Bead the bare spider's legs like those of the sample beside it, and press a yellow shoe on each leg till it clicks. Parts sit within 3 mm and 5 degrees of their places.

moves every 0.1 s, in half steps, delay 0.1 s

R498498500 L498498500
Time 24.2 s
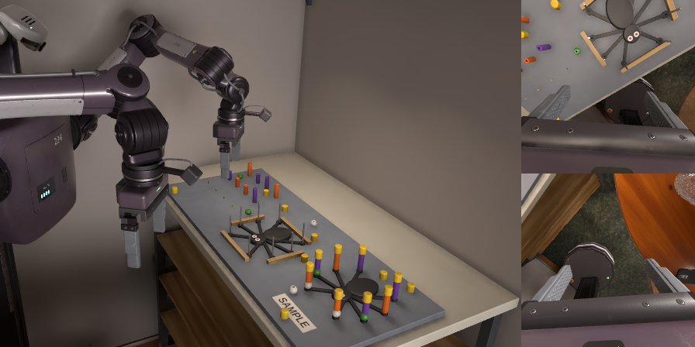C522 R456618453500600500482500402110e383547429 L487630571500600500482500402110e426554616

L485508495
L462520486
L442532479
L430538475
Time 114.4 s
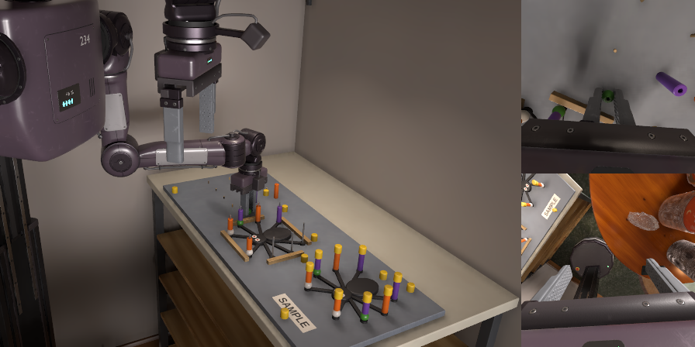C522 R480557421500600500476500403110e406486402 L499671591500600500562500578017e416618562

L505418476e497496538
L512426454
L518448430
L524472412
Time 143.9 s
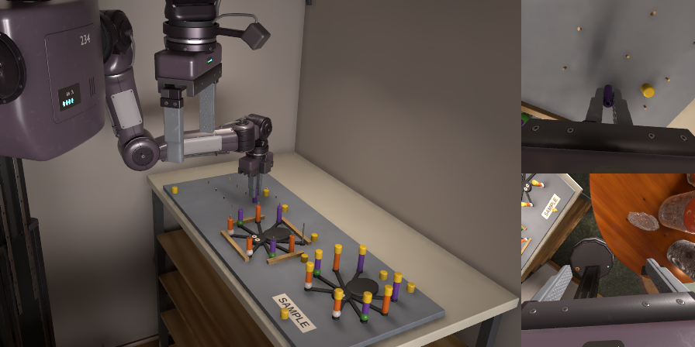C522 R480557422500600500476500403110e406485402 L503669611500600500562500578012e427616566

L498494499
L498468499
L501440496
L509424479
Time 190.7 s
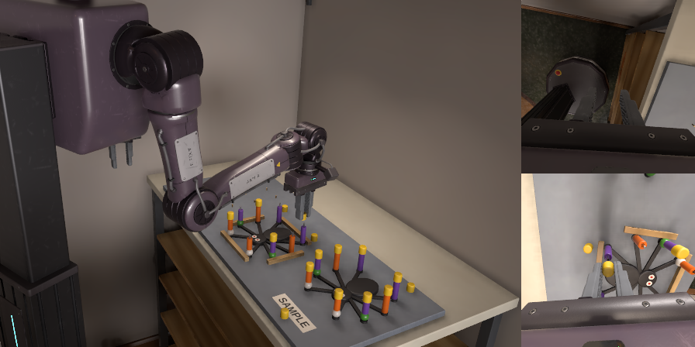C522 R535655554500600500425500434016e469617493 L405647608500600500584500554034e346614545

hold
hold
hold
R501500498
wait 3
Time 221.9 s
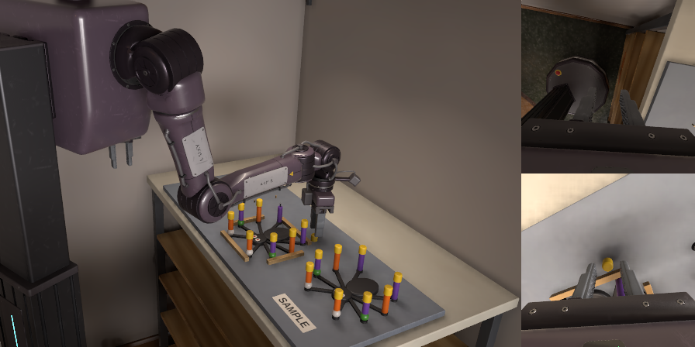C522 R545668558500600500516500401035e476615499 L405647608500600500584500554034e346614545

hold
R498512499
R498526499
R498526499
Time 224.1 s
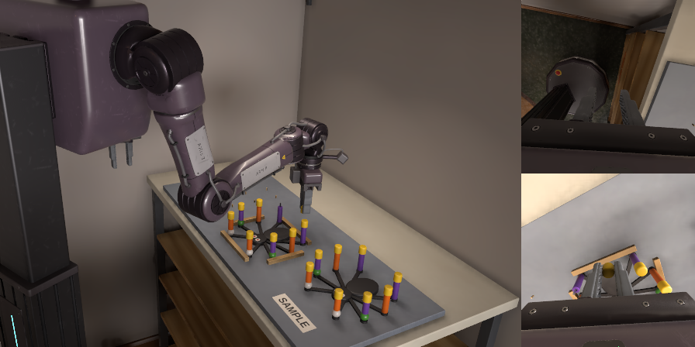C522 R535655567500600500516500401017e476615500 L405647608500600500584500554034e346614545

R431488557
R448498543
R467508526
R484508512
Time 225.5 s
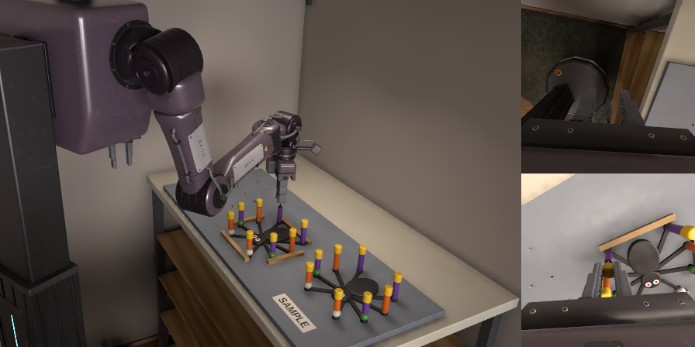C522 R522657580500600500516500401016e474615504 L405647608500600500584500554034e346614545

R502512500
R498512499
hold
hold
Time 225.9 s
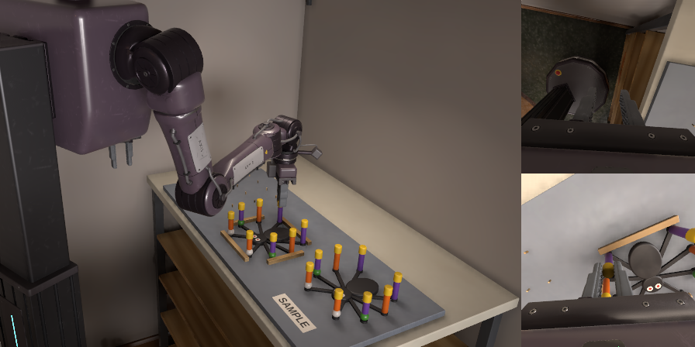C522 R522659580500600500516500401016e474615504 L405647608500600500584500554034e346614545

hold
R500500498500500500510
R500500498500500500509
hold
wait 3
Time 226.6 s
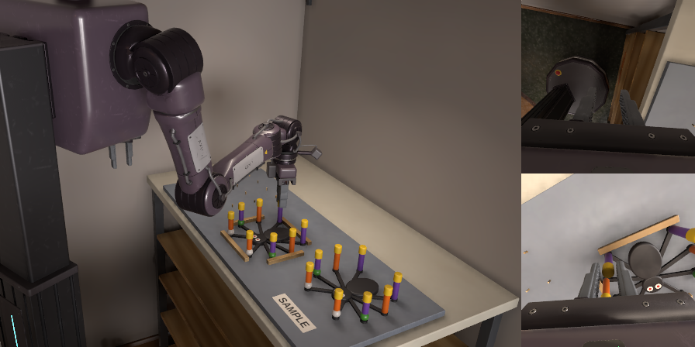C522 R522660580500600500516500401025e474615504 L405647608500600500584500554034e346614545

R500494498
R500478498
R500466498
R500474498
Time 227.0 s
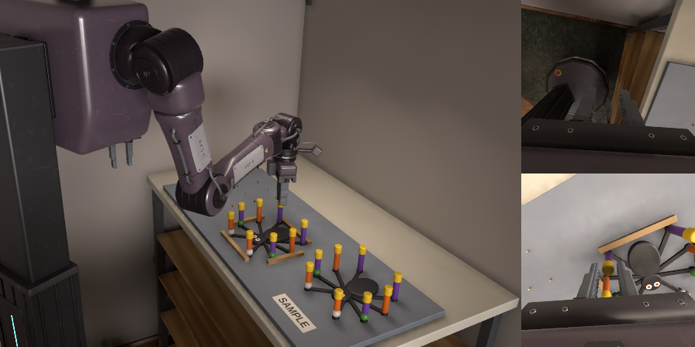C522 R522656580500600500516500401025e475615504 L405647608500600500584500554034e346614545

hold
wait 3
R498498499500500500475
hold
hold
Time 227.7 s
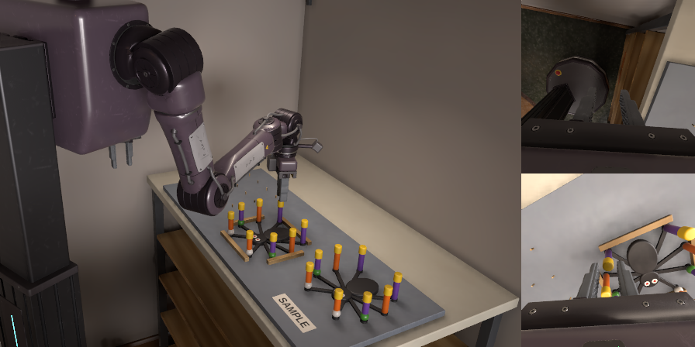C522 R522655580500600500516500401025e475614504 L405647608500600500584500554034e346614545

hold
hold
hold
R500500498
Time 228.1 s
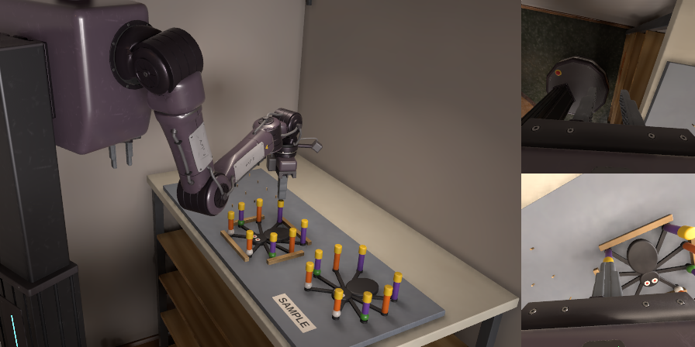C522 R522655580500600500516500401000e475614504 L405647608500600500584500554034e346614545

R497504497
R495510497
R497514497
R498518499
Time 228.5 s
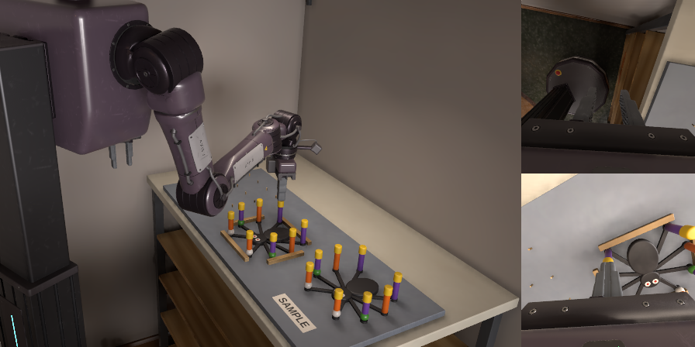C522 R522656580500600500516500401000e474615504 L405647608500600500584500554034e346614545

R500522498
R500528498
R499528496
hold
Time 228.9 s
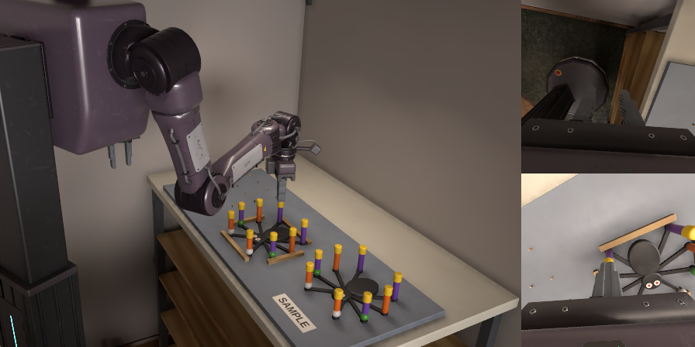C522 R521656580501600501516501401000e475614504 L405647607500600500584500554034e346614546

hold
hold
R499506496
R497486495
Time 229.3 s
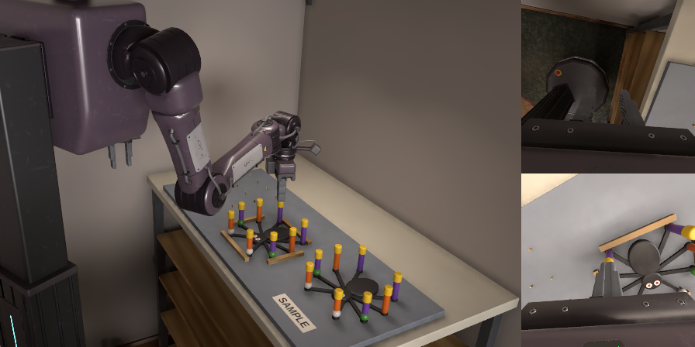C522 R521656580500600500516500401000e475615504 L405647608500600500584500554034e346614546

R481476498
R462474497
R443484495
R437496496
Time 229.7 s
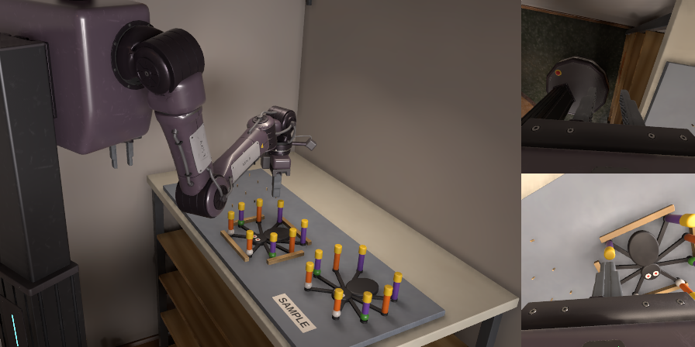C522 R516653580500600500516500401000e474615502 L405647608500600500584500554034e346614546

R451510499
R469520499
R485526499
R494526499
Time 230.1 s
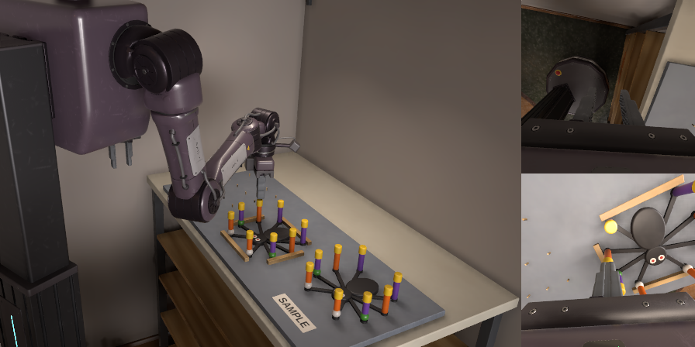C522 R507656580500600500516500401000e471616499 L405647608500600500584500554034e346614545

R498522499
R499526496
R499528496
hold
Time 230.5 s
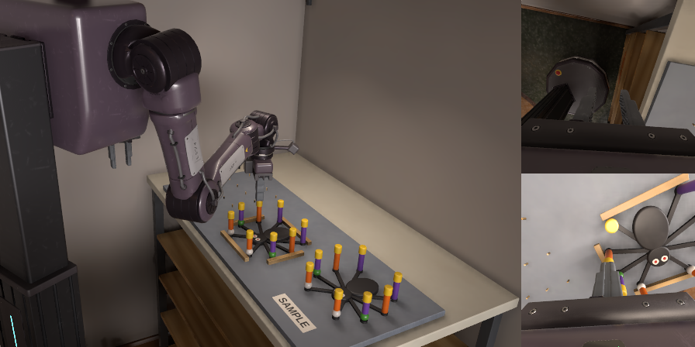C522 R507656580501600501516501401000e470616499 L405647607500600500584500554034e346614545

hold
hold
hold
R499506494
R496486493
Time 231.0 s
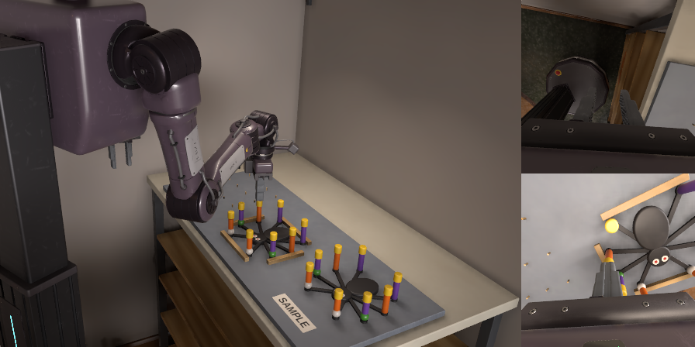C522 R507656580500600500516500401000e471616499 L405647608500600500584500554034e346614546

R485476489
R469474481
R454486472
R448496469
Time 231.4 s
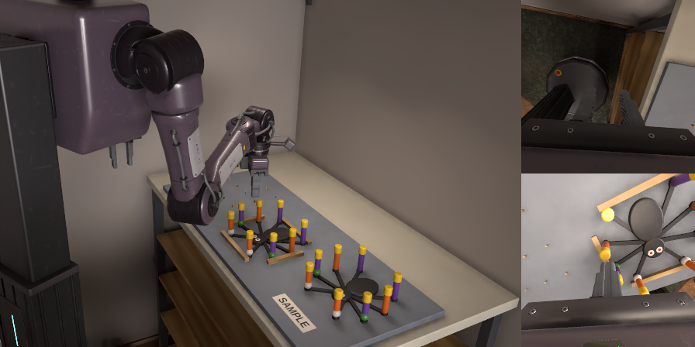C522 R501653577500600500516500401000e470617494 L405647608500600500584500554034e345614545

R460510477
R474520486
R488524493
R497526497
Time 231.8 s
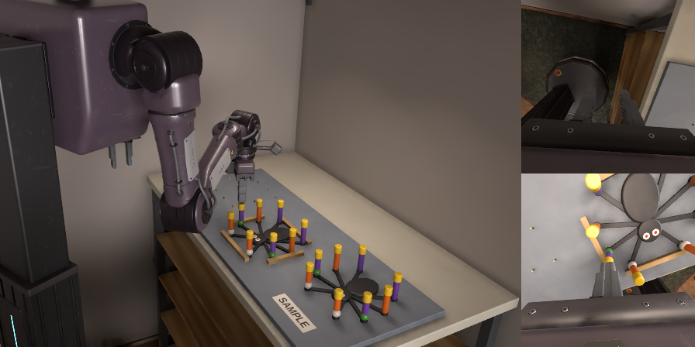C522 R494656573500600500516500401000e467618489 L405647608500600500584500554034e346614546

R500522498
R500526498
R501528498
R501528496
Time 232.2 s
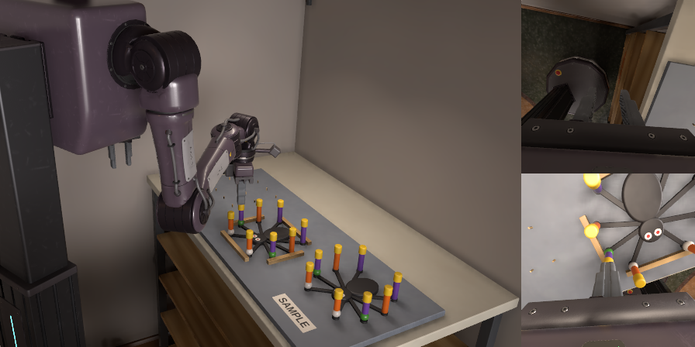C522 R494656573500600501516501401000e467618489 L405647607500600500584500554034e346614546

hold
hold
R501506496
R501486494
R492476481
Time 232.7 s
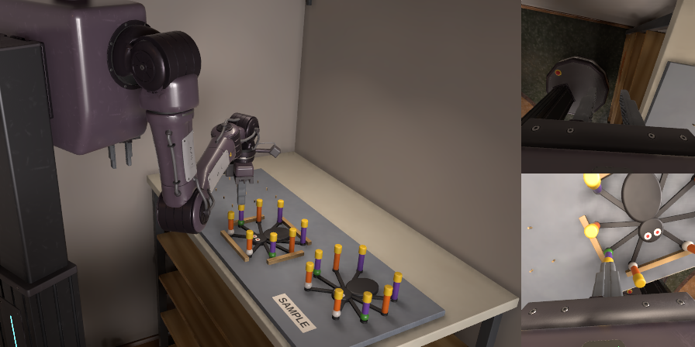C522 R494656573500600500516500401000e467618489 L405647608500600500584500554034e346614546

R483474465
R475486446
R472496443
R479510454
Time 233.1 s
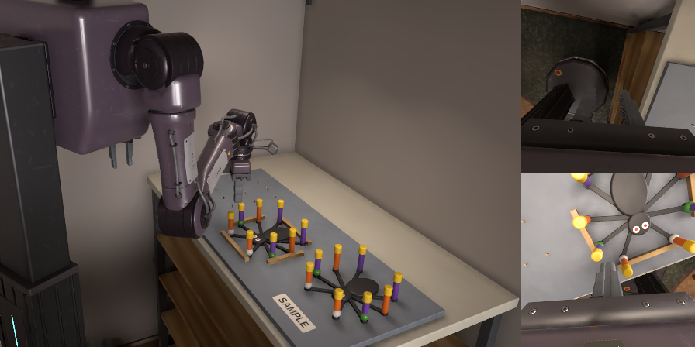C522 R491652567500600500516500401000e467618482 L405647608500600500584500554034e346614545

R487520472
R495526487
R497526495
R497522497
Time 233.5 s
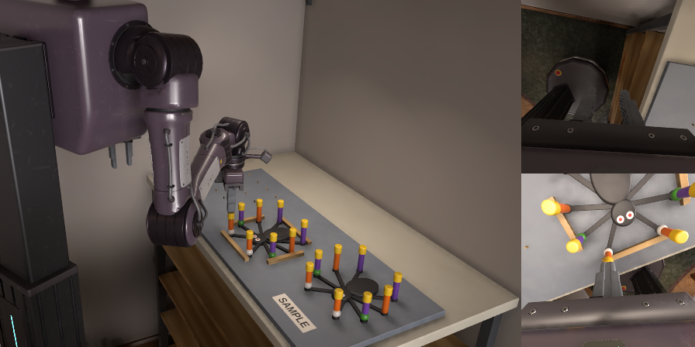C522 R488656560500600500516500401000e464617474 L405647608500600500584500554034e346614546

R499526496
R499528496
hold
hold
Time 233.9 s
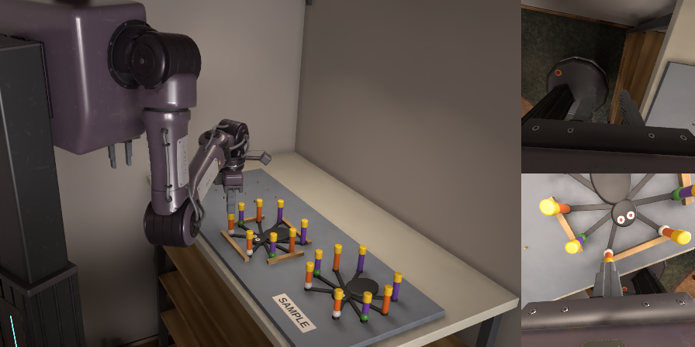C522 R488657560501600501516501401000e464617475 L405647607500600500584500554034e346614546

R499504496
R501484494
R509476479e493498489
R519476459
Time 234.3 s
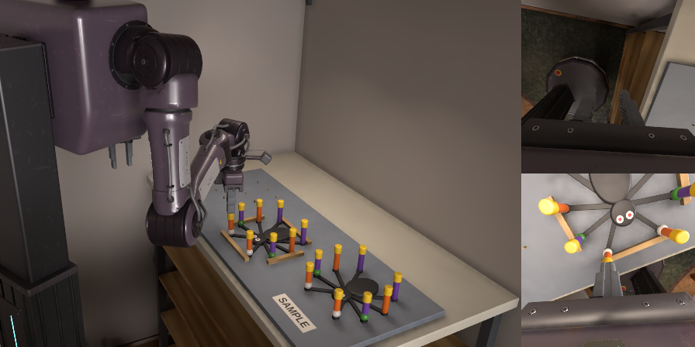C522 R488656559500600500516500401000e464617474 L405647608500600500584500554034e346614546

R528486438
R538494425
R542500424
R537502432
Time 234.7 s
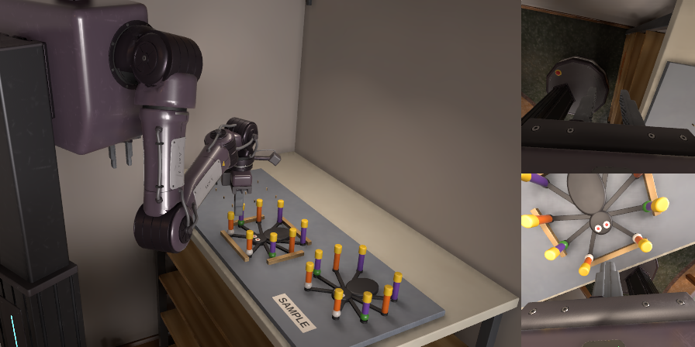C522 R495652545500600500516500401000e457615465 L405647608500600500584500554034e346614546

R529510448
R518520465
R508526482
R501526494
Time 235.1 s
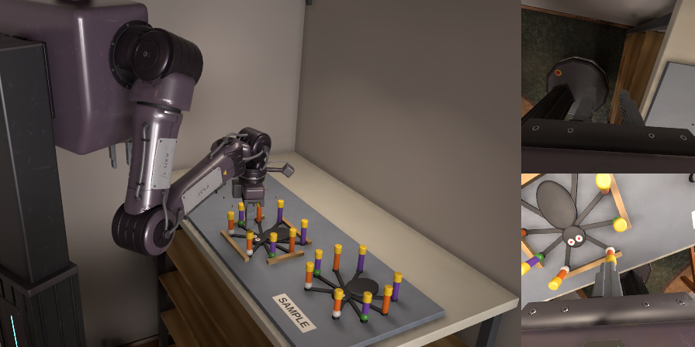C522 R501655535500600500516500401000e451613462 L405647608500600500584500554034e346614546

R500522498
R500526498
R500528498
hold
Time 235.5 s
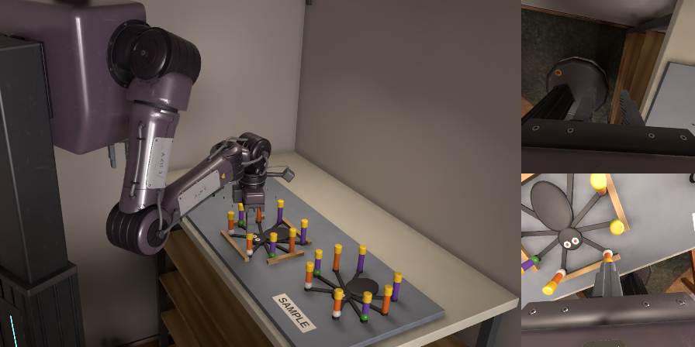C522 R501656535501600501516501401000e451613462 L405647608500600500584500554034e346614546

hold
R500506498
R503484497
R518476496500502500500
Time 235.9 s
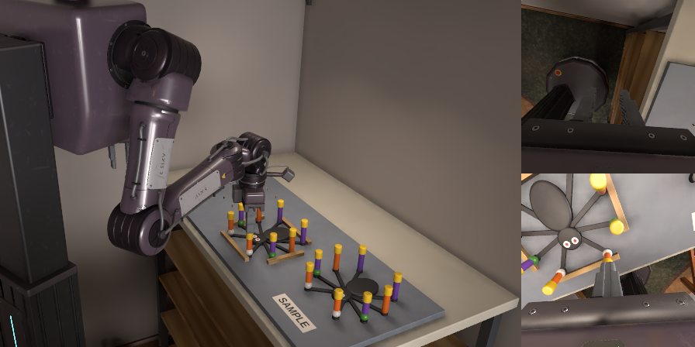C522 R501655535500600500516500401000e451614462 L405647608500600500584500554034e346614546

R534476494502504500500
R547488491502506500500
R555498491500506500500
R548510493
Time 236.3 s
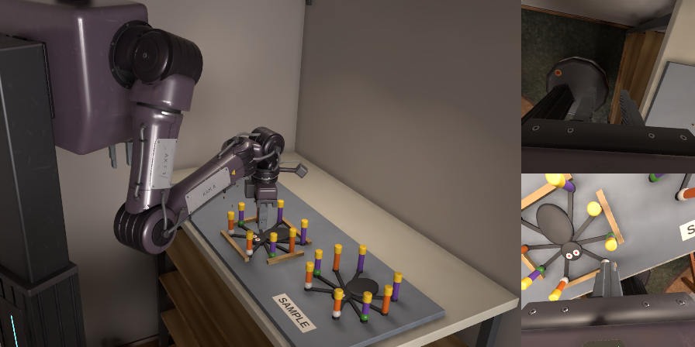C522 R511653534500600500512501401000e453615468 L405647608500600500584500554034e346614546

R534518494500504500500
R516524496
R503524497
R498522499
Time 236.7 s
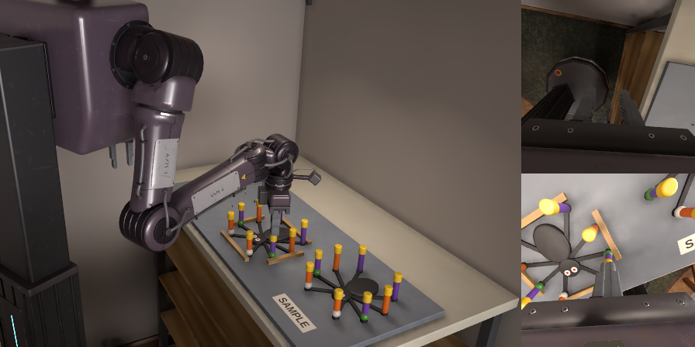C522 R516656533500600501510501401000e453616471 L405647608500600500584500554034e346614546

R498526499
R498528499
hold
hold
R497506497
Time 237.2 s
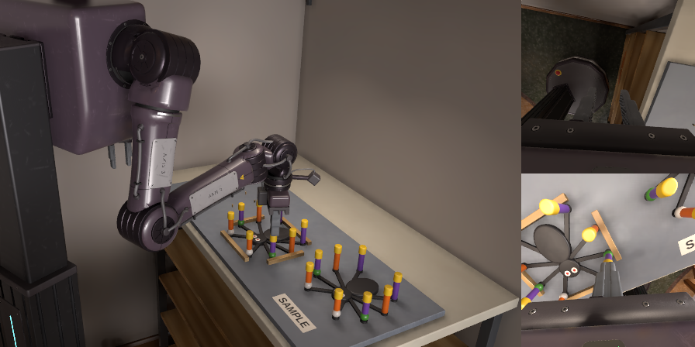C522 R516656533501600501510501401000e453616471 L405647608500600500584500554034e346614546

R500486498
R514476507
R526474514500502500500
R540486519500504498500
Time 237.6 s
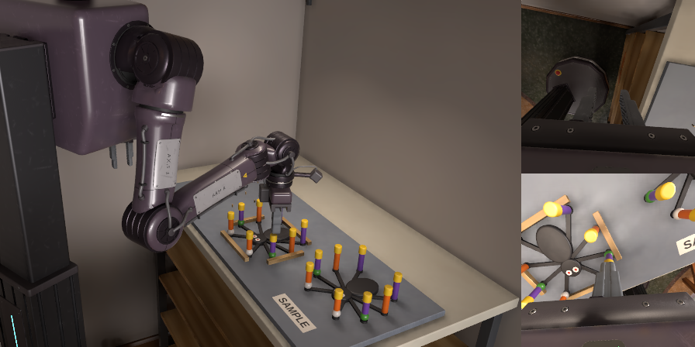C522 R517654534500600500510500401000e455616472 L406647608500600500584500554034e346614546

R549496525
R540510521500502500500
R526520514500504500500
R512524505
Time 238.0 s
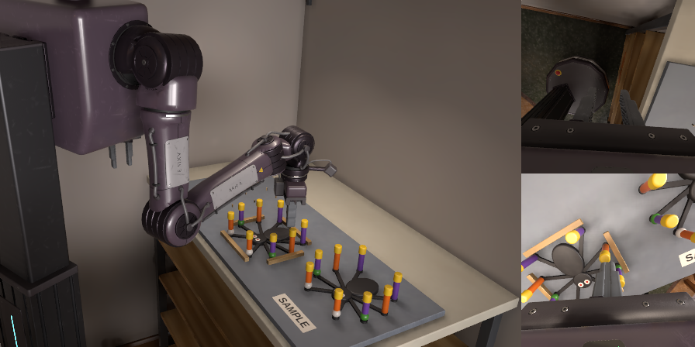C522 R527654539500600500508500400000e463618479 L405647608500600500584500554034e346614546

R500524498
R497522497
R497528497
R498528499
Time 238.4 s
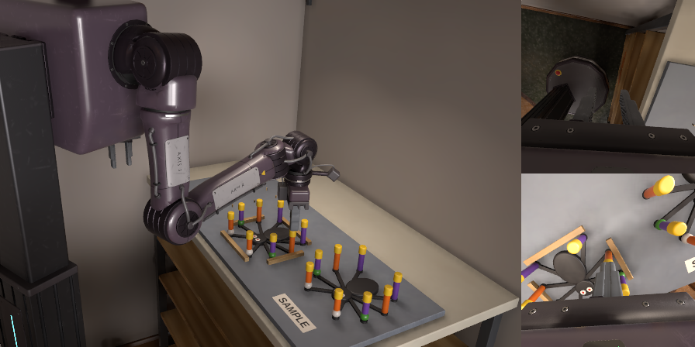C522 R528656540501600501507500400000e463618480 L405647608500600500584500554034e346614545

hold
hold
R497506497
R498486499
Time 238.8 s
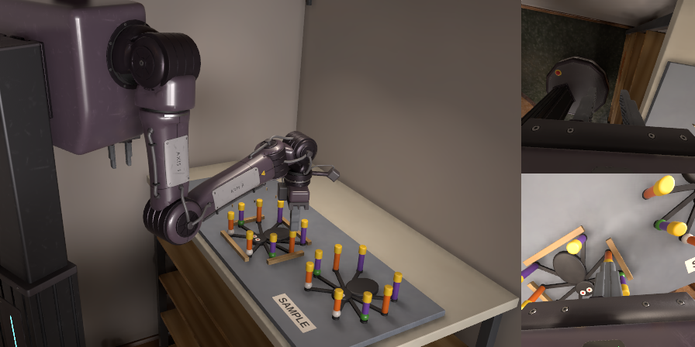C522 R528656540501600500507500400000e463618481 L405647608500600500584500554034e346614546

R507476513
R517474527
R524486540
R532496548
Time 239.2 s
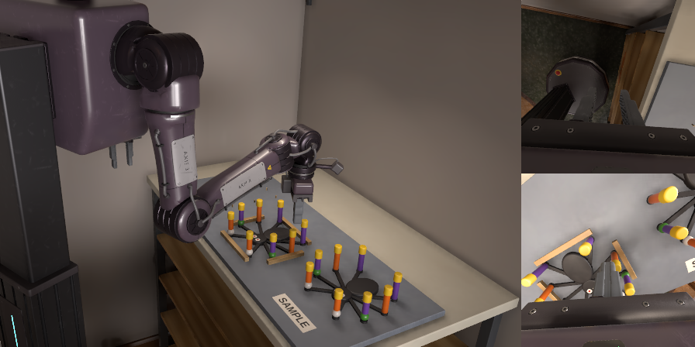C522 R531653544500600500507500400000e467618483 L405647608500600500584500554034e346614546

R528508541
R517520527
R505524511
R500524500
